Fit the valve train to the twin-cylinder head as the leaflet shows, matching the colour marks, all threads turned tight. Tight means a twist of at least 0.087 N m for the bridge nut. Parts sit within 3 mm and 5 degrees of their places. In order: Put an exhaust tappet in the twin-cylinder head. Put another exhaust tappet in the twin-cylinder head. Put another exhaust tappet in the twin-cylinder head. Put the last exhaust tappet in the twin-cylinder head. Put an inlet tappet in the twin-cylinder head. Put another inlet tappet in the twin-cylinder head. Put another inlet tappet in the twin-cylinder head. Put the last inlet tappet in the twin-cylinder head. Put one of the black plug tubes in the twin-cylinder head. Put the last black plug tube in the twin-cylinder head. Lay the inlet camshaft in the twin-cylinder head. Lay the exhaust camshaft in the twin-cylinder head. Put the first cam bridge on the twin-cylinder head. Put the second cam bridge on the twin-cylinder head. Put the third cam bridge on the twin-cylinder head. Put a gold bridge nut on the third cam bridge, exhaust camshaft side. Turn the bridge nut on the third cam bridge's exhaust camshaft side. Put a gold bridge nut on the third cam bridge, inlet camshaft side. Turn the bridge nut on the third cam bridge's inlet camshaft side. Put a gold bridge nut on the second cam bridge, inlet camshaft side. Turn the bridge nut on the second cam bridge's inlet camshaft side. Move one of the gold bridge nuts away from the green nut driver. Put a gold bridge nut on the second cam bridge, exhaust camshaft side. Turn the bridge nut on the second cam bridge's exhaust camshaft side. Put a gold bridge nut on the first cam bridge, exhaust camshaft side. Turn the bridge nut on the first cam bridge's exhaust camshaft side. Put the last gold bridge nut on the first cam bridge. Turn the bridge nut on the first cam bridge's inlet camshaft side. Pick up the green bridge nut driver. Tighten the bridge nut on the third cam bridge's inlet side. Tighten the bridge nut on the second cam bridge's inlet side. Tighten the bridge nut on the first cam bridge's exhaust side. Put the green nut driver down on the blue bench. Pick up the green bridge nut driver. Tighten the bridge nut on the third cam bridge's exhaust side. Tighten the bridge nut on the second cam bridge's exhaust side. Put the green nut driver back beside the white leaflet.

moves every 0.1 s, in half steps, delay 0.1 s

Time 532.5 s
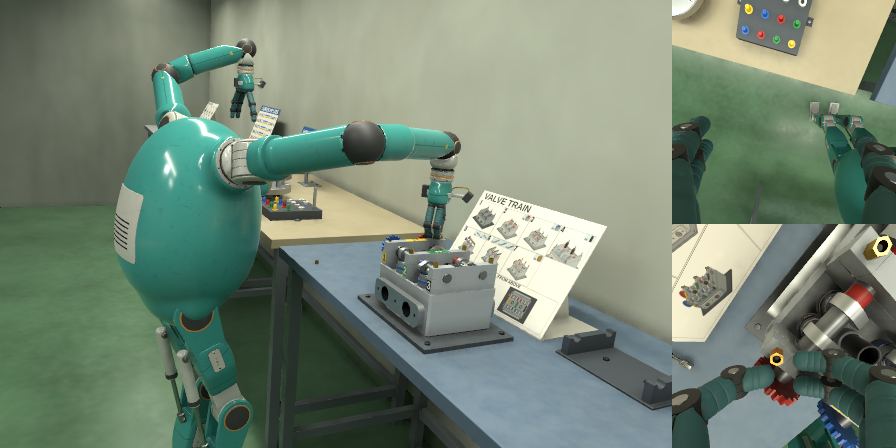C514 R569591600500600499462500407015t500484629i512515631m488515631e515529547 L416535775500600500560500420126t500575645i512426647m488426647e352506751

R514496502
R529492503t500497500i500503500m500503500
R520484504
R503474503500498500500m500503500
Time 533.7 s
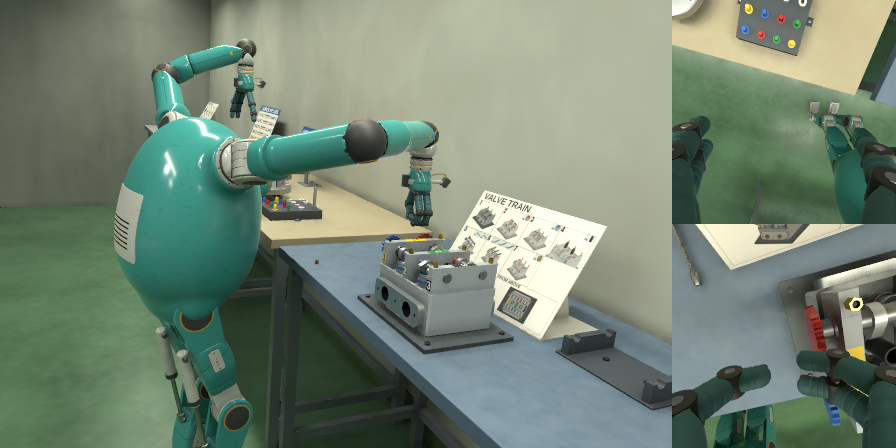C514 R556587614501600499528499404020t500481629i512518631m488518631e516528549 L416535775500600500560500420126t500575645i512426647m488426647e352506751

R449520539499422502500e506494511
R449520539501422503500e508500512
R449522539501424503500
R448526537499424502500
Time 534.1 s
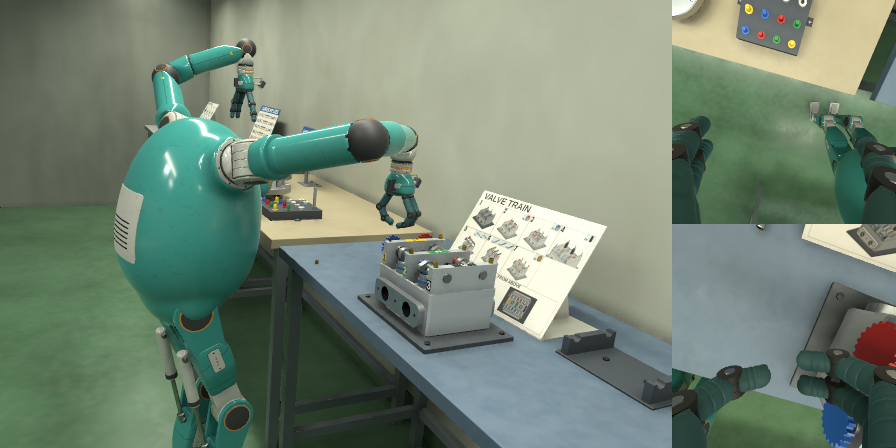C514 R544592622500600500577499436021t500481629i512518631m488518631e518528551 L416535775500600500560500420126t500575645i512426647m488426647e352506751

R450524537500422500500
R451524538500422500500
R451524538499424502500
R450526537499424502500
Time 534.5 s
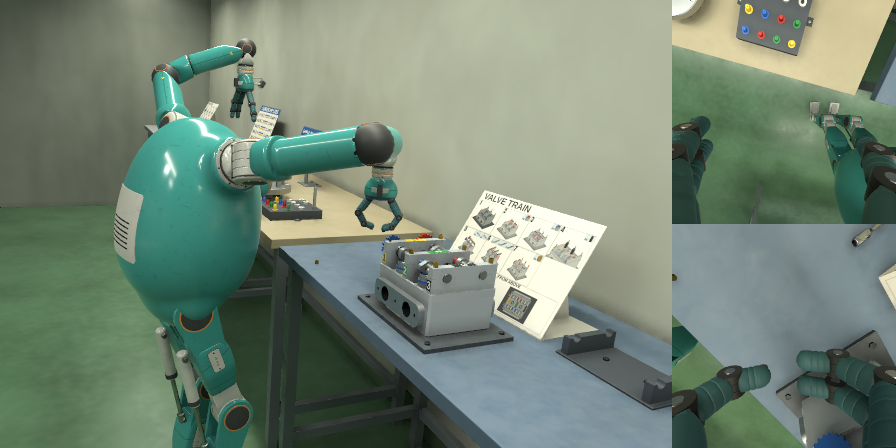C514 R533597631501600499600499491021t500481629i512518631m488518631e521530556 L416535775500600500560500420126t500575645i512426647m488426647e352506751

R450528537502424501500
R451526538502424501500e518510536
R451526538500422500500e519510543
R452526536500424500500e520514545
